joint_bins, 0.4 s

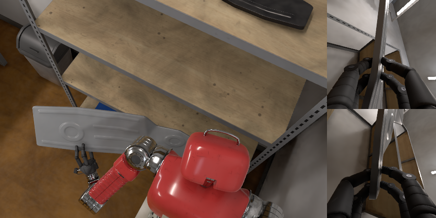R joints -20 11 -25 75 -23 74 -14, 253 -27 850, 51 68 52, -72 1 70, 0, tips 19 -10 143, 18 3 144, -18 2 144, -18 -11 147. L joints -41 19 4 59 -118 -103 22, 13 593 851, 51 64 57, -68 -11 72, 0, tips 19 3 145, 18 -9 145, -18 -13 144, -18 0 145. Torso joints 524. Camera -256 64 2461, 37 15 -92, 47 -88 5

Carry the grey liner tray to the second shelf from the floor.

132 128 131 132 131 110 136 0 128 128 128 128 128 127 128 128 129 128 129 128 129 134 123 142 126 146 111 0 128 128 128 128 128 128 128 128 128 128 128 128 128
